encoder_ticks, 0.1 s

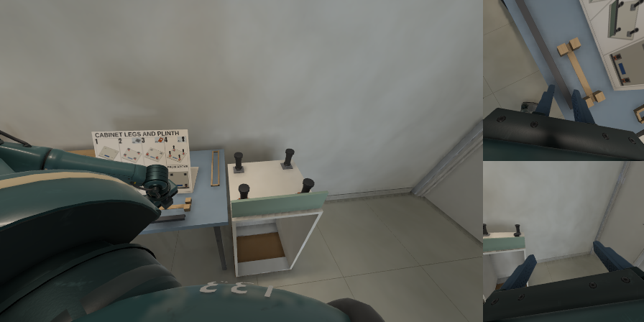R joints -32 8 81 138 110 -73 113, 245 -425 1066, 96 24 -12, 26 -89 38, 110. L joints 60 99 -99 125 -128 68 131, 241 494 814, 0 33 -94, 100 1 0, 34. Torso joints 395. Base. Head 33 39. Camera 101 47 1334, 65 42 -63, 54 -84 0
1688,2134,2971,3613,3298,1217,3336,110,2729,3176,925,3471,589,2822,3535,34,395,0,0,2048,2424,2493

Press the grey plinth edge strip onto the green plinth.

1688,2134,2971,3613,3298,1217,3336,110,2734,3207,882,3396,639,2773,3604,34,395,0,0,2048,2423,2493
